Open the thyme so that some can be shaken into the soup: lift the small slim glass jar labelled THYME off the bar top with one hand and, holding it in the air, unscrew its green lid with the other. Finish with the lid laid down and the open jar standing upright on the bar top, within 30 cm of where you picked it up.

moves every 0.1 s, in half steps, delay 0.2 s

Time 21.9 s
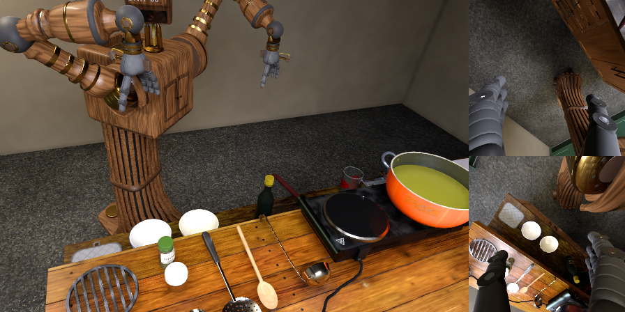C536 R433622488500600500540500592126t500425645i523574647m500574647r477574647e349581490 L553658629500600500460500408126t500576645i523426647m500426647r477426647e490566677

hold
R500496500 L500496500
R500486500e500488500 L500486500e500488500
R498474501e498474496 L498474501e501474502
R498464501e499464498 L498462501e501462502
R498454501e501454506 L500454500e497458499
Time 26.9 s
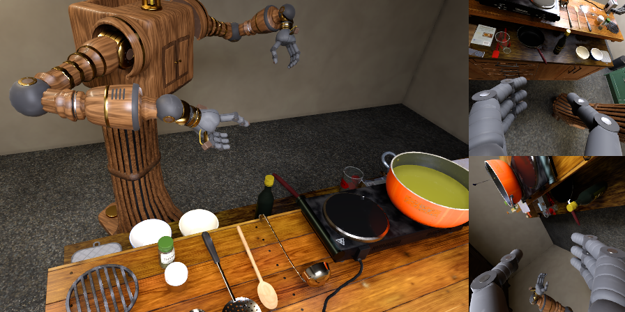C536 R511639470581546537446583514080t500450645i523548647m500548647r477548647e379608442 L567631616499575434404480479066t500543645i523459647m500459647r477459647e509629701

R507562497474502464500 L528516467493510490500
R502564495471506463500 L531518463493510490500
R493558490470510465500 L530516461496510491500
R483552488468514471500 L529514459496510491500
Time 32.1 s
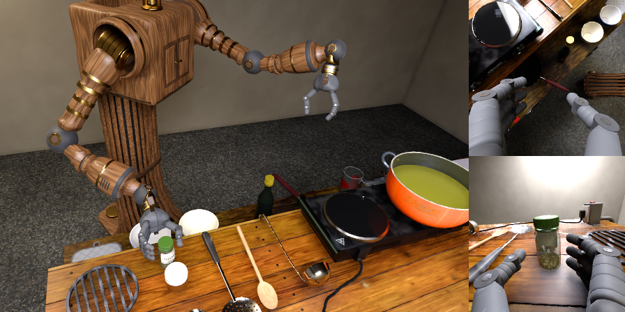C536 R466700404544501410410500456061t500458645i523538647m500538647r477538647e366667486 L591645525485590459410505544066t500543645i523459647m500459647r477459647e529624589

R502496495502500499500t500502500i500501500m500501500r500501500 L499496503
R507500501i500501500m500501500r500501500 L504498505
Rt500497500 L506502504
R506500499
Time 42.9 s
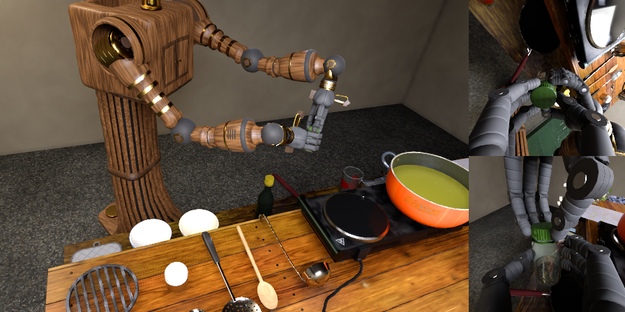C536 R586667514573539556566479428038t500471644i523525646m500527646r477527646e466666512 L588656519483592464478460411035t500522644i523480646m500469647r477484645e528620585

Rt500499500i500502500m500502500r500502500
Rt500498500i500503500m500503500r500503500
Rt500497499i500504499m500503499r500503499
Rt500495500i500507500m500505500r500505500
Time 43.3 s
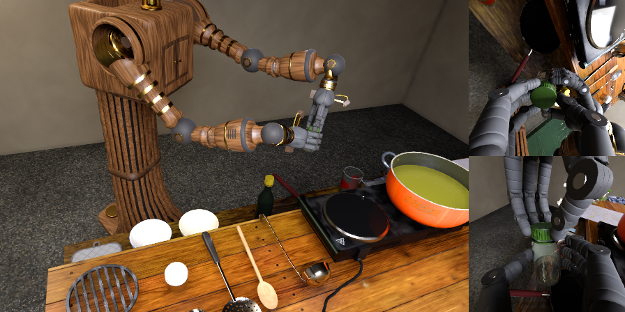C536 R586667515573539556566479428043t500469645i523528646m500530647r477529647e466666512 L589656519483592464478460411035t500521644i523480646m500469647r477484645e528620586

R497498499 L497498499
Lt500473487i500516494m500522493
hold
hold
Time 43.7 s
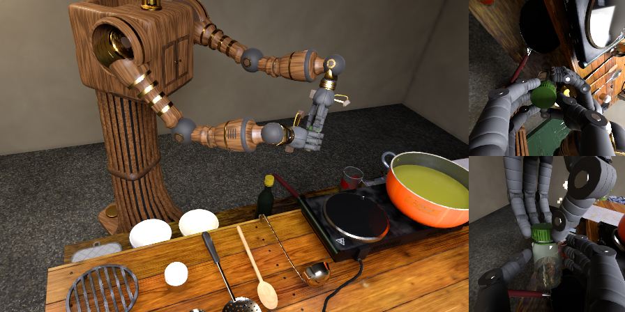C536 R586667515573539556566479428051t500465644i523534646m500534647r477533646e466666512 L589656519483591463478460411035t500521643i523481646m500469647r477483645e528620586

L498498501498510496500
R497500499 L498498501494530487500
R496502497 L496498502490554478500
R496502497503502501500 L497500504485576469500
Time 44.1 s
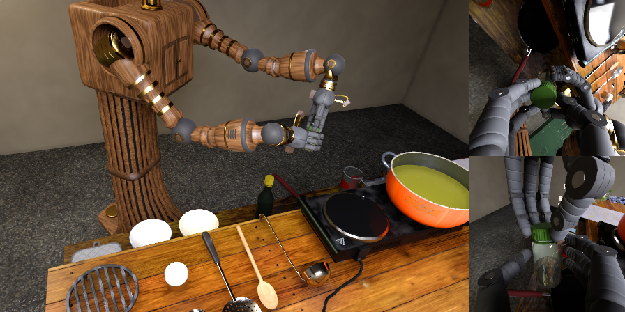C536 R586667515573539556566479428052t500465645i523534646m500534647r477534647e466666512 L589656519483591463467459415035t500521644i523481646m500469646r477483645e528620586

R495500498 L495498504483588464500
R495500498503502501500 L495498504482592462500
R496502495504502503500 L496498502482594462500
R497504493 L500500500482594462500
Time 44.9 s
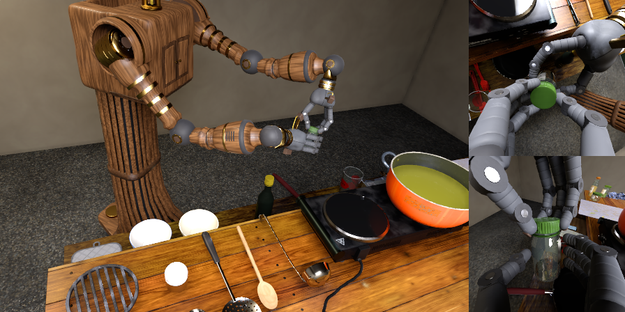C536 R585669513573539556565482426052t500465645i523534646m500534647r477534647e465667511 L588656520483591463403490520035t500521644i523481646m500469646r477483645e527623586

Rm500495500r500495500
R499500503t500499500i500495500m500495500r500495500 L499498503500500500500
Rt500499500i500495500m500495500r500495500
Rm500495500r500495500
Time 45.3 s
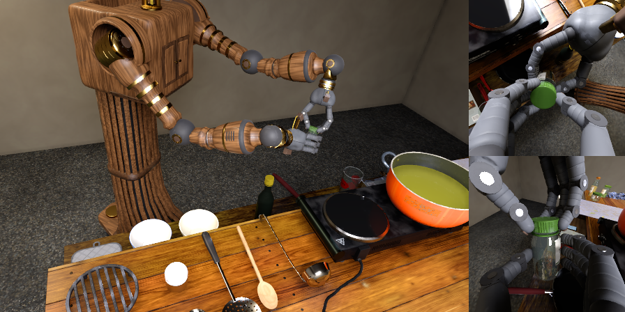C536 R585668513573539556566482427043t500468645i523529646m500529647r477528647e465667511 L588656520483591463404493527035t500521644i523481646m500469646r477483645e528623586

Ri500501500m500495500r500495500
Ri500500501m500499500r500499500
R496496502502500499500t500513497i500494498m500494498r500495498 L498496501
R499498503t500525492i500487496m500488496r500489496
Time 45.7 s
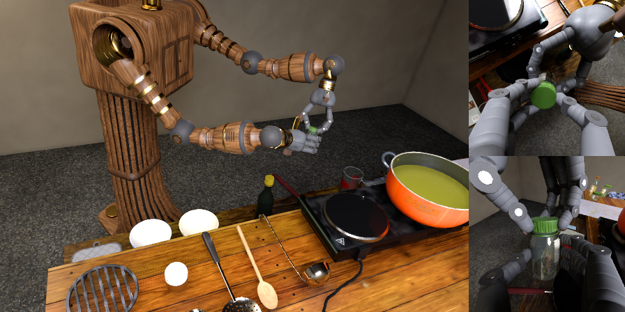C536 R585669513573539556565482426042t500466645i523528647m500526647r477525647e465667511 L588656520482591464404493527035t500521644i523481646m500469646r477483645e528623586

R502500504t500533487i500482494m500482494r500483494
Rt500531488i500483495 Lt500474488m500523494r500510497
Rt500531488m500482494r500482495 L499498503
hold
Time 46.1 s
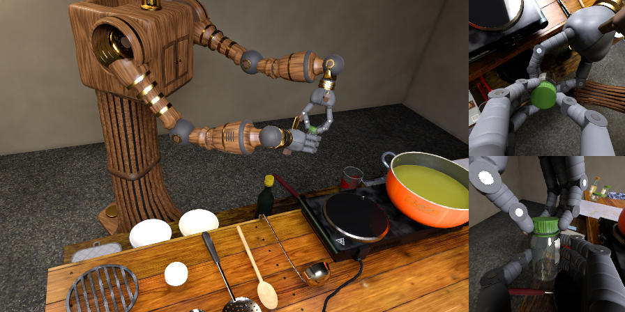C536 R585669513573538556565483426038t500470644i523526646m500526646r477524646e465667511 L588656520482591464404492527035t500521644i523481646m500469646r477483645e528623586

Ri500483495
L496498497
hold
hold
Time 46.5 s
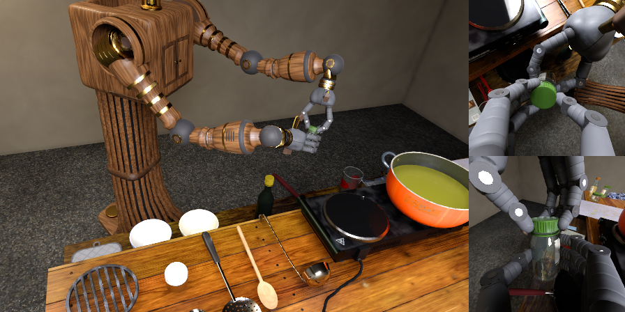C536 R585668513573538556565483426038t500470644i523526646m500525646r477524646e465667511 L588656520483591463404493527035t500521644i523481646m500469646r477483645e528623586

L500498500503484505500
L500498500506468513500
L498498501506458517500
R496496502 L496496500507454519500
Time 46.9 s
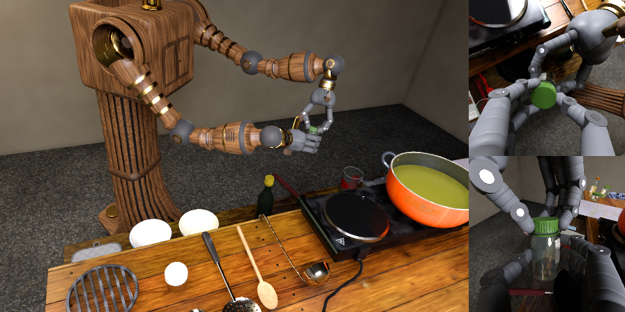C536 R585669513573539556565483426038t500470644i523526646m500526646r477524647e465667511 L588656520483592464402489519035t500521644i523481646m500469646r477483646e528623586

R499496498t500529490i500481494m500479493r500480493 L497496499508458516500
R502498495 L500498496507462514500
L502500495506468513500i500512495m500523493r500512496
L501500497505476511500
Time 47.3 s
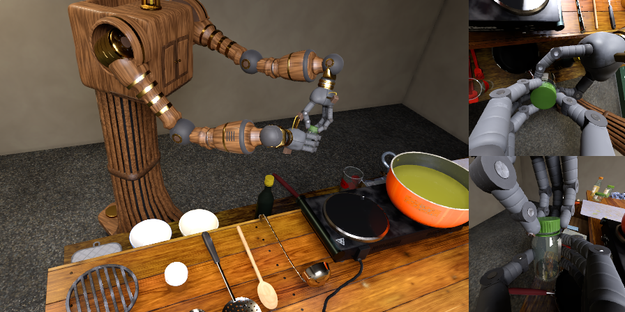C536 R585668514572539558567484428038t500472642i523528647m500527647r477526648e466666511 L588656520483591463404476485035t500521643i523484645m500469647r477482646e527622586

R499498498t500527491i500479493r500478492 L498498501503484507500
L497498504
hold
hold
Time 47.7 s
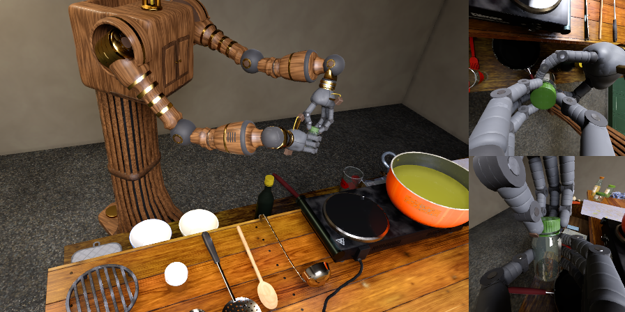C536 R585668513571539558568484428038t500472642i523528647m500527647r477526648e466666510 L588656519482591463407473477035t500521644i523484645m500469647r477482646e528621586

R498498501 L499498503503482507500
L499500503506468513500
R504500503 L502500504507462514500i500510496r500513495
L504500503507462514500
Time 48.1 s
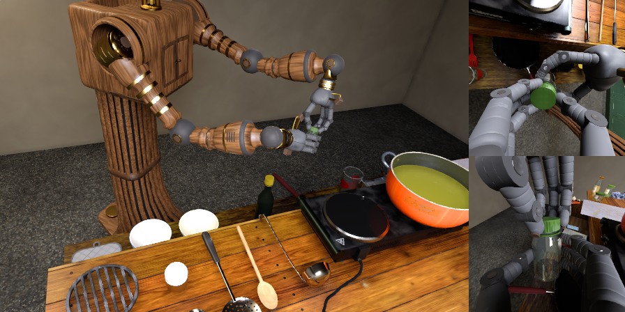C536 R584668513571539558568484428038t500472643i523528647m500527647r477526648e465666510 L588656519482591463409471471035t500521644i523484645m500469647r477482646e528621586

L501498502507466514500
L497498499505472511500
Rt500530489i500483495m500481494r500482494 L497498499503484505500i500513495r500510497
R498498501500502500500
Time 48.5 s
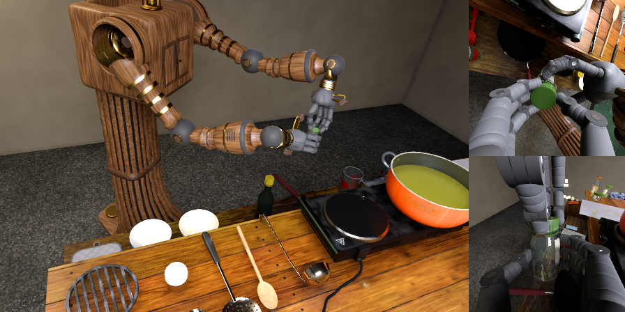C536 R585668513573539557566483427038t500469644i523525646m500525647r477524646e465667511 L588656519482591463422464448035t500521644i523482646m500469646r477483645e528621586

R499498498 L499498498
hold
L499498498501496502500
R498498501 L500498500503480507500
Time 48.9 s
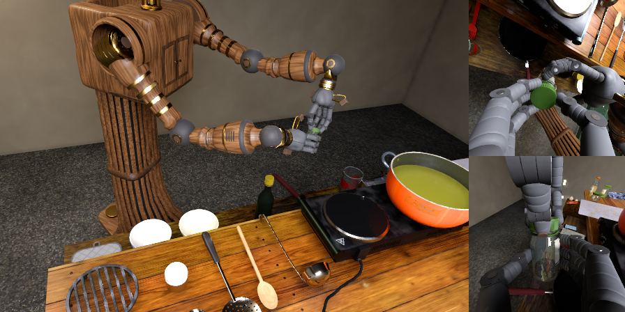C536 R585669513573539556565483426038t500469644i523525646m500525647r477524646e465667511 L588656519483591463425464444035t500521644i523482646m500469646r477483645e528621586

L500496500506458517500
L502498499510434526500
L500498500516416532500
L500496500517408536500
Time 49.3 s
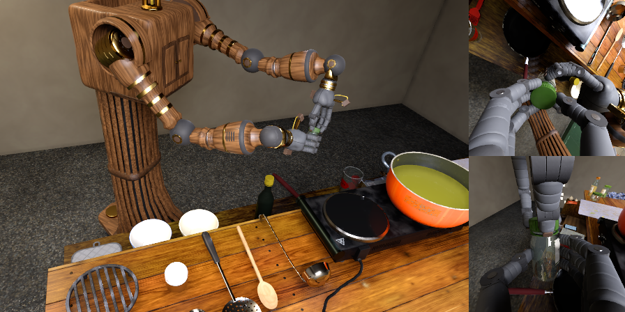C536 R585669513573539556566483426038t500469644i523525647m500525647r477524646e465667511 L589656519482591463451459423035t500521644i523483646m500469646r477483645e528620586

L503496496518406538500
L505498496518406538500
L505500497518406538500
L505500502517404536500
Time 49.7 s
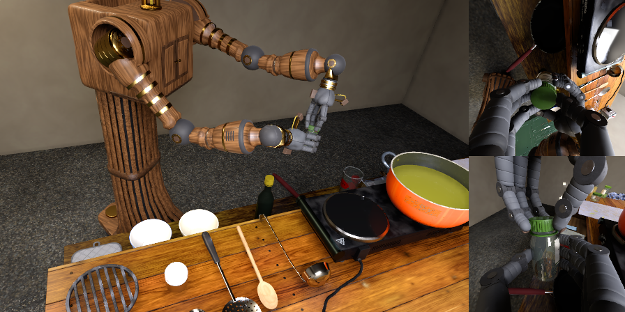C536 R585668513573539556565482427038t500469644i523525646m500525647r477524646e465667511 L589656519482592464525469408035t500522644i523483646m500470646r477483645e529617586

L503498505517404536500
L501500506515404537500
L502498504517406536500
L502500504517408536500
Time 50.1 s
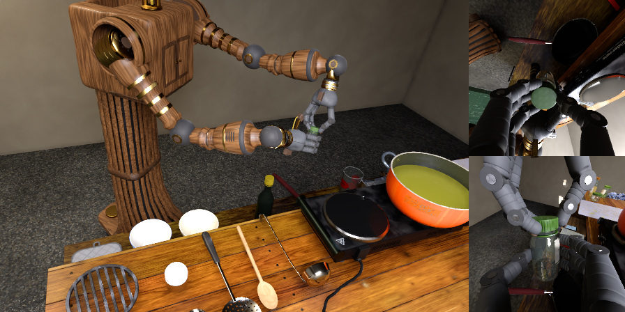C536 R585668513573539556565482427038t500469644i523525646m500525647r477524646e465667511 L590656519482591464580492441035t500522644i523483645m500470646r477483645e529617586

R498498501 L503500505516408534500
L498500505516408534500
R499496503 L498498505516410534500
R499498503 L501500506516410534500i500511496m500523493
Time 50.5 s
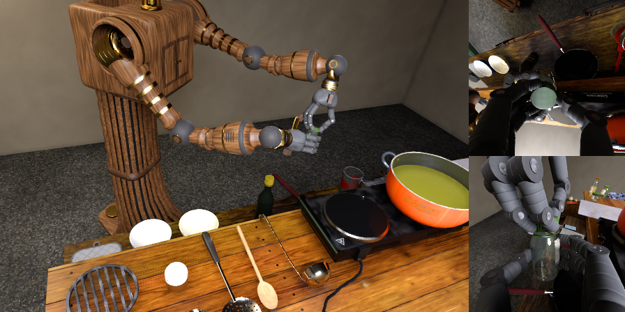C536 R585669513573538556565482426038t500469644i523525646m500525647r477524646e465667511 L590656520482591463595525516035t500522644i523483645m500470646r477483646e529618586

L501500506519410535500
L497500504519410535500
L496498502516410534500
L495498503516410534500
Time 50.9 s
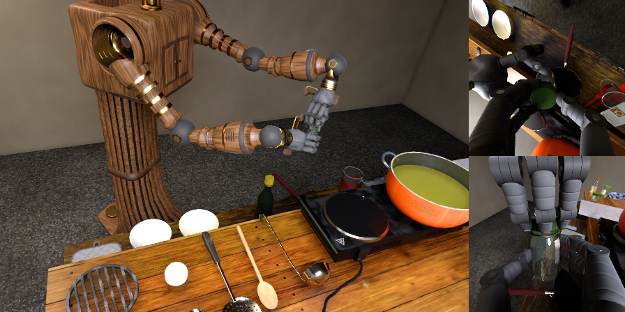C536 R585669513573538556565483426038t500469644i523525646m500525647r477524646e465667511 L590656521482591463553540574035t500522644i523483645m500470646r477483646e529620587

L495496503519410535500
R499498498 L496494500519410535500
L497492499517410536500
L496494500516418532500
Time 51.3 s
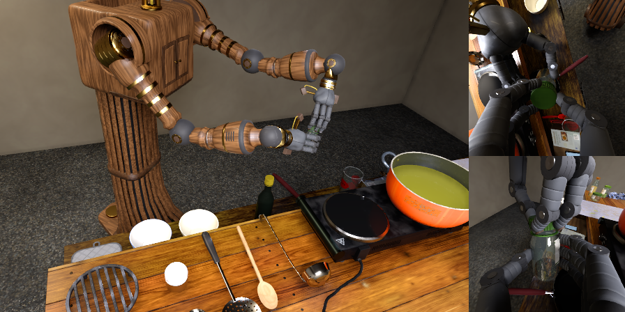C536 R585668513573539556565483426038t500469644i523525647m500525647r477524646e465667511 L589656521483591463482534592035t500522644i523483645m500470646r477483646e528622587

L495494504512436525500
L495494503508458516500
R497498499 L497496499503480507500
L500500496501496502500
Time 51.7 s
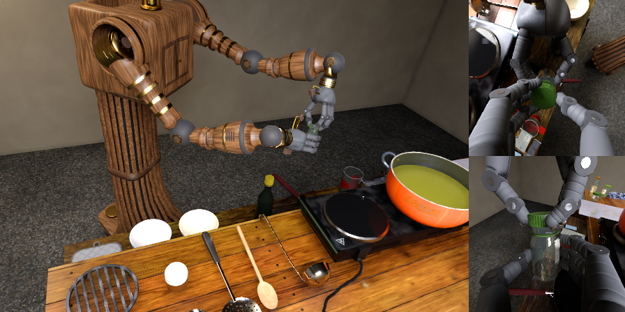C536 R585668513573539556565483426038t500469644i523525647m500525647r477524646e465667511 L589655522483591463435518574035t500522644i523483645m500470646r477483646e528623587

hold
hold
R498498501 L499496503
R498500501 L497494504
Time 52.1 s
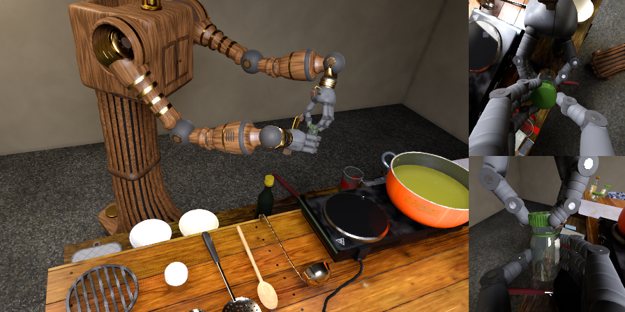C536 R585669513573539556565483426038t500469644i523525647m500525647r477524646e465667511 L589655521483591463433517572035t500522644i523483645m500470646r477483646e528622587

R496504497 L498492505
R492504493502502499500 L498490505
R486502480506504495500 L501486506
R480502463511508490500 L503486507
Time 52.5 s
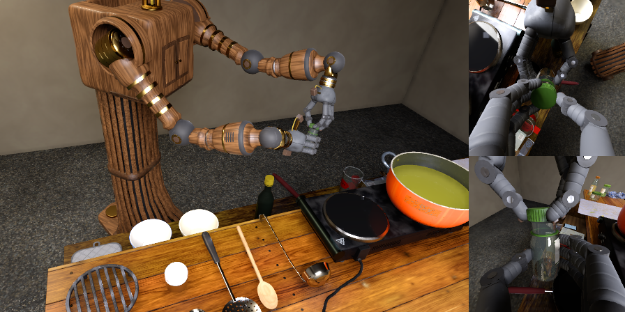C536 R584669512574538555565483426038t500469644i523525647m500525647r477524646e464668511 L589654521483591463433517573035t500522644i523483645m500470646r477483646e528622587

R468500438515514486500 L503488507
R452492419519518480500 L500488504498502501500
R438490408521522479500 L494490501495508503500
R430492405522524481500 L490494498490516503500
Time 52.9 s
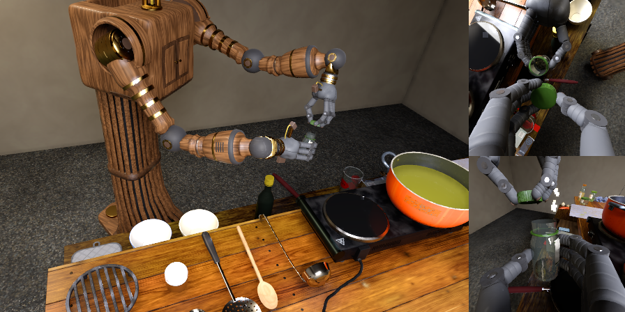C536 R578669499582524551555485418038t500469644i523525647m500525647r477524646e453673503 L590651523482591463433517573035t500522644i523483645m500470646r477483646e529621588

R426498409521526483500 L485500496484522503500
R423502413518528487500 L481504493479528503500
R420508416515530490500 L480508492477530502500
R417514420514530491500 L479508492474530501500
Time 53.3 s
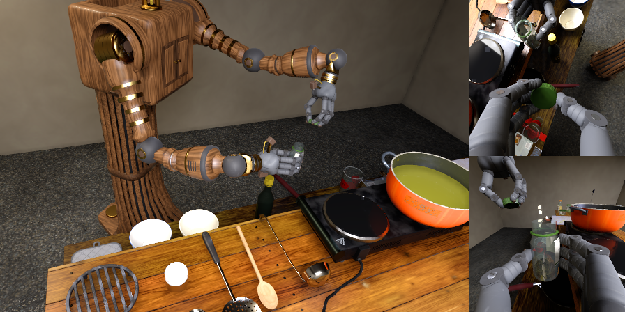C536 R562668478593507536536493407038t500469644i523525647m500525647r477524646e431679493 L586651522474586456446524580035t500522644i523483645m500470646r477483646e530622589

R415522423511532495500 L476508492472528502500
R415528428510536497500 L475506490472528502500
R414530432506538499500 L475506490472528502500
R414532435503538501500 L474506492471526500500
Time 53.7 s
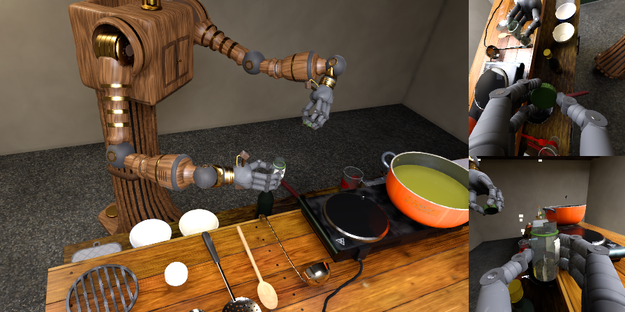C536 R545672462599501516516500401038t500469644i523525647m500525647r477524646e413680488 L582652519463577448462538584035t500522644i523483645m500470646r477483646e530625591

R410532437501540502500 L471506494470524501500
R412530440498540501500 L474506492471522500500
R430522451497532499500 L482506491478516500500
R451514463497524499500 L487506491483512501500
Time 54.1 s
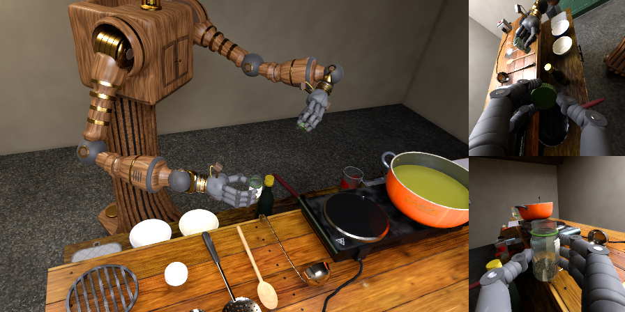C536 R526679447599502486486502401038t500469644i523525647m500525647r477524646e390676484 L576654518452564441478557579035t500522644i523483645m500470646r477483646e530628593

R461512470497520499500 L488504493486510502500i500510497m500523492
R460510472497520499500 L488502497487508500500
R446508466496526500500 L481504498482510500500
R424508452495536498500 L473506495473516500500
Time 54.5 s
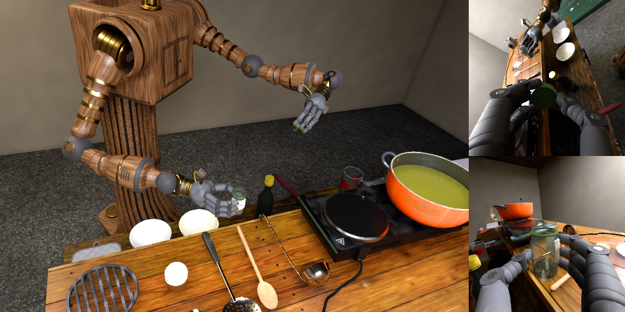C536 R513683437594501467467500406038t500469644i523525647m500525647r477524646e377671483 L573655515445555437485568572035t500522644i523483645m500470646r477483646e529630593

R409506439494542496500 L469508490469518499500
R405504437494544496500 L466508490469516499500
R409504435496544497500 L467506491469516499500
R413506433501546497500 L468508493468514502500
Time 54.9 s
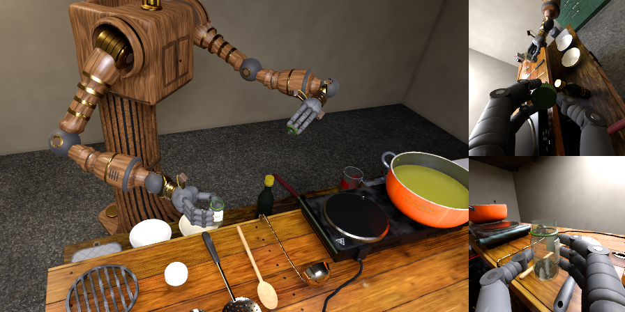C536 R494684424580498440440497420038t500469644i523525647m500525647r477524646e367665481 L566656513437541434494582557035t500522644i523483645m500470646r477483646e527635593

R417510433504546498500 L470510492468512502500
R421516436504544500500 L468510493467512500500
R432524446504538500500 L464508490465512501500
R447532459504528500500 L462510489465510501500
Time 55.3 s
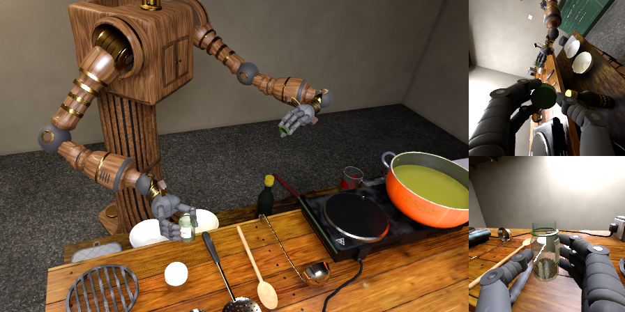C536 R475687409556499417417499444038t500469644i523525647m500525647r477524646e363660479 L559658511430524432498594535035t500522644i523483645m500470646r477483646e525640593

R467538472503518501500 L460508490467508500500
R486540485503508501500 L460508490467508500500
R497536495 L463510491465508501500
R500528500500502500500 L463510491465506501500
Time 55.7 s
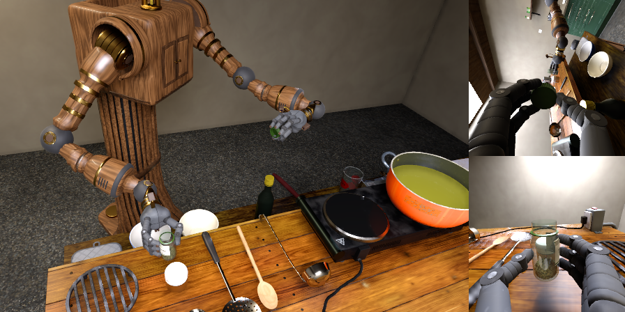C536 R467695402544502410410500456038t500469644i523525647m500525647r477524646e365664481 L550659509426506433500600509035t500522644i523483645m500470646r477483646e521644592

R500520500 L463508491468504502500
R500514500 L464506495472502502500
R497508504 L469504499479502501500
R497504504 L479500499485502501500
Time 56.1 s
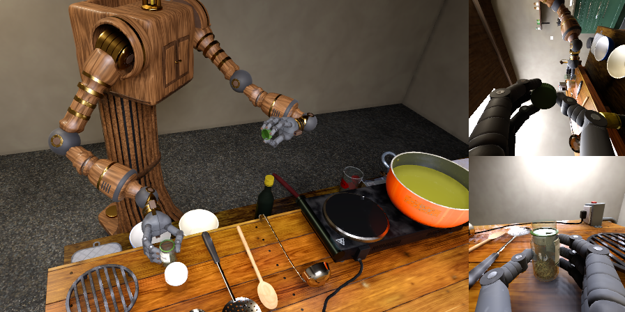C536 R467700401543502410410500457038t500469644i523525647m500525647r477524646e368668485 L542661507424489436498599485035t500522644i523483645m500470646r477483646e517648591

R497504499 L491500495
L500502496498500501500
hold
hold
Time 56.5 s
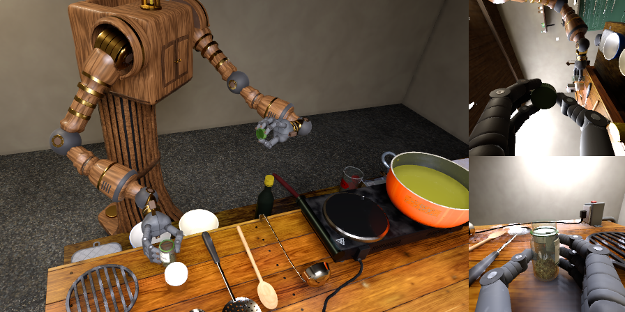C536 R467700402543501410410500457038t500469644i523525647m500525647r477524646e368668485 L539661507423484438498597477035t500522644i523483645m500470646r477483646e516648590

hold
hold
hold
R500504500
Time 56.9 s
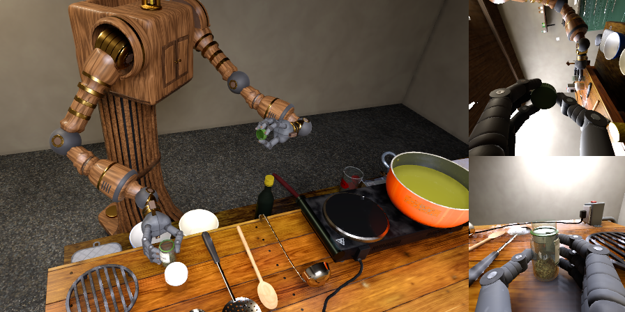C536 R467700402543501410410500457038t500469644i523525647m500525647r477524646e368668485 L539661507423484438497597477035t500522644i523483645m500470646r477483646e516648590

R499500498
hold
R497500499
R500500500500500500500
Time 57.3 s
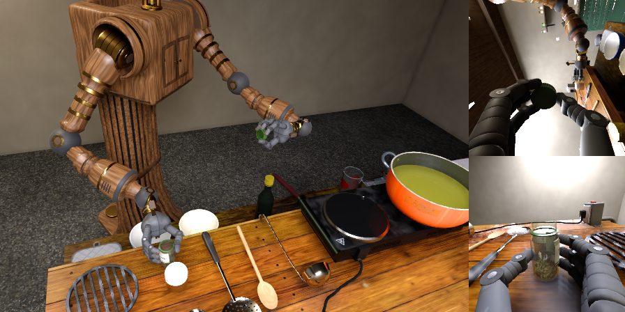C536 R466700401543502410410500457038t500469644i523525647m500525647r477524646e368668485 L539662507423484438497597478035t500522644i523483645m500470646r477483646e516649590

R503500501
R500498500
hold
hold
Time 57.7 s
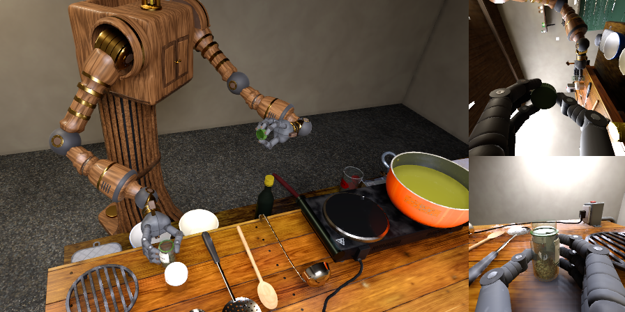C536 R466700401543502410410500457038t500469644i523525647m500525647r477524646e368668485 L540662507423484438497597478035t500522644i523483645m500470646r477483646e516649590

hold
Rt500529491i500484495m500482494
R498500501t500514497i500492498m500491498r500491498 L497498499
Rt500499500i500500501m500500501r500501500
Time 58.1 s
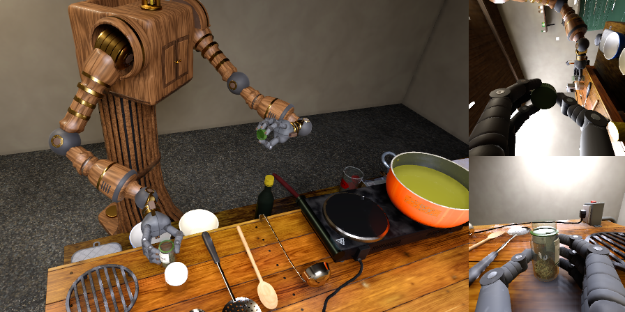C536 R467700401543502410410500457038t500469644i523525647m500525647r477524646e368668485 L540662507423484438497597478035t500522644i523483645m500470646r477483646e516649590

Rt500499500i500502500m500502500r500502500
Rt500498500i500503500m500503500r500503500 L500500500
Rt500497500i500504500m500504500r500504500
Rt500495500i500508500m500508500r500508500
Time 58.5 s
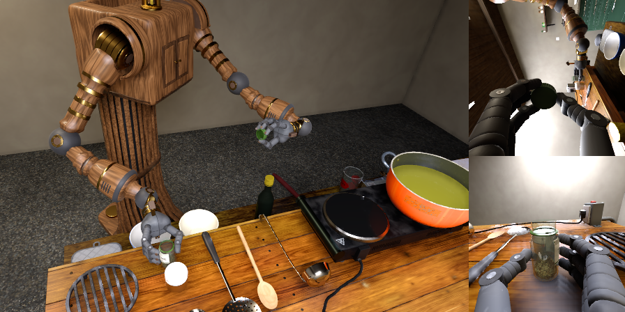C536 R466700401543502410410500457043t500466644i523527647m500527647r477526647e368668485 L539661507423484438497597478035t500522644i523483645m500470646r477483646e516649590

Rt500495500r500508500 L499500503
Rt500497500 L497498504499500498500
Rt500501500
Rt500500501m500502499r500502500 L499498498
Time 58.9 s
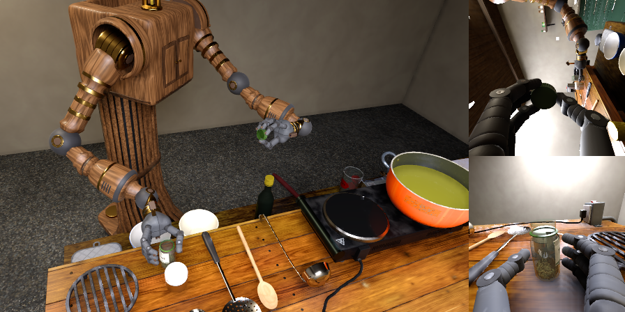C536 R467700402543502410410500457054t500462644i523534647m500534647r477534647e368668485 L539662507423484438498597477035t500522644i523483645m500470646r477483646e515649590

R501502502t500492501i500510500m500510500r500510500 L500500496t500474488r500511495
R500502509t500488500i500513500m500513500r500513500
R492500520500498500500t500489500 L500500500
R485494529
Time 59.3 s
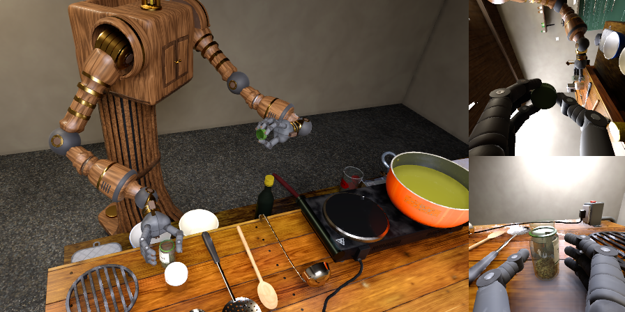C536 R466701402543502410410500457067t500457645i523542647m500542647r477542647e368668485 L540661507423484438498597477035t500522644i523483646m500470646r477484645e516648590

R482484537 Lr500510497
R480476543 L499500503
R481468544 L501500502
R481464544
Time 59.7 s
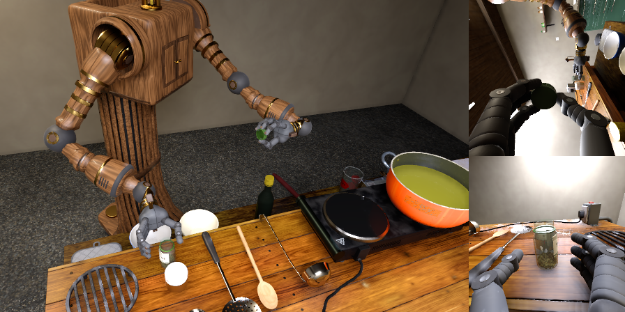C536 R463698410544502410410500456079t500451645i523547647m500547647r477547647e362665487 L539661507423484438498597477035t500522644i523483646m500470646r477484645e516648590

R481468535
R485476525
R493488514
R501496506 L502500499
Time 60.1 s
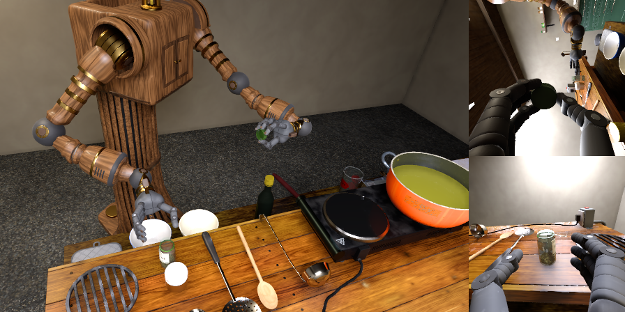C536 R458691418544502410410500456079t500451645i523548647m500548647r477547647e355659486 L539661507423484438498597477035t500522644i523483646m500470646r477484645e516649590

hold
hold
hold
hold
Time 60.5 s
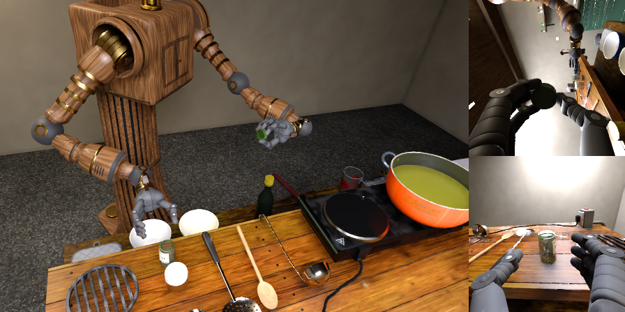C536 R459691419544502410410500456079t500451645i523548647m500548647r477547647e355659487 L540662507423484438498597477035t500522644i523483646m500470646r477484645e516649590

R497498499
R495498498
R495500498
hold
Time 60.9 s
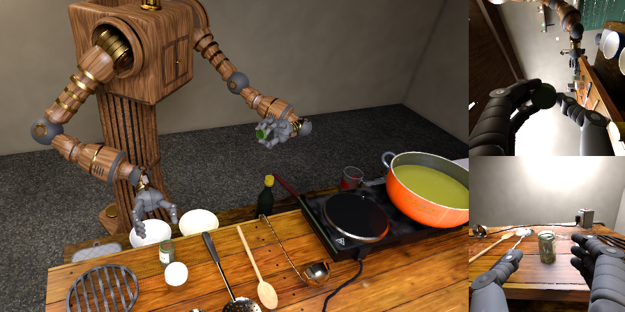C536 R458691418544502410410500456079t500451645i523548647m500548647r477547646e354658486 L539661507423484438498597477035t500522644i523483646m500470646r477484645e516649590

hold
hold
Rt500497500i500505500m500503500r500506500
Rt500490502i500518499m500510501r500521499
